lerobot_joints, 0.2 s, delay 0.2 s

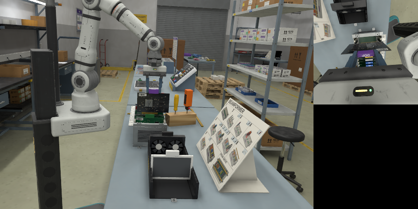R joints 43 3 124 0 53 -108, 334 -258 287, 0 0 -100, -91 42 0, 49. Torso joints 594. Base. Camera -250 -1379 549, 46 85 -26, 88 -46 5
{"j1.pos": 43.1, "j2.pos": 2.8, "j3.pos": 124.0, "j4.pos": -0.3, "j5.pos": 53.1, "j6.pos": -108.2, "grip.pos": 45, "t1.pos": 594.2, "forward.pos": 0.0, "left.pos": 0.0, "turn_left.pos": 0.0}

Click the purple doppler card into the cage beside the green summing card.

{"j1.pos": 35.6, "j2.pos": 2.6, "j3.pos": 130.3, "j4.pos": 0.2, "j5.pos": 47.3, "j6.pos": -101.1, "grip.pos": 36, "t1.pos": 594.2, "forward.pos": 0.2, "left.pos": 0.0, "turn_left.pos": 0.0}
